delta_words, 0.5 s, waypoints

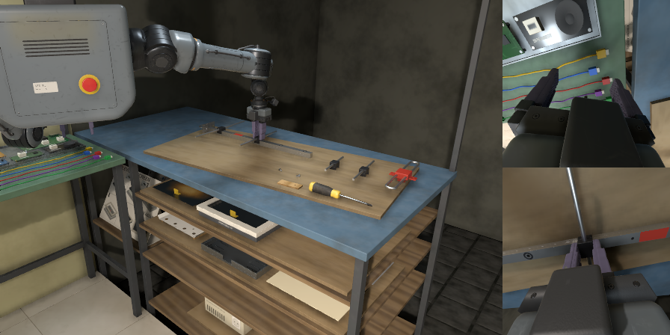R 30 519 1630, 0 100 0, -77 0 64, 25. L -698 477 1554, 0 100 0, 93 0 37, 94. Base. Camera 568, 0 38 93, 100 0 0

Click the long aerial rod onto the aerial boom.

R down 2 tipaway 0 open 20 L right 0 B500500500
